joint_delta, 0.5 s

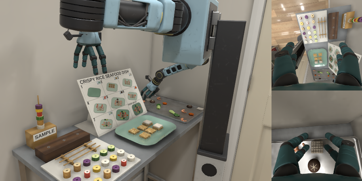R joints -15 46 -2 72 45 -28 99, 416 -549 38, 53 -17 -83, -31 -95 0, 42, tips 19 -29 131, 19 29 131, -19 29 131, -19 -29 131. L joints 92 74 -84 136 -84 95 41, 341 239 391, 0 0 -100, 93 -36 0, 112, tips 19 66 131, 19 -66 131, -19 -66 131, -19 66 131. Torso joints 905. Base. Camera -134 899 560, 38 -87 -30, -91 -41 4

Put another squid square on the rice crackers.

R524487483461513520478482t500509499i500489499m500489499r500511499 L500497500498500500501500 B500500500
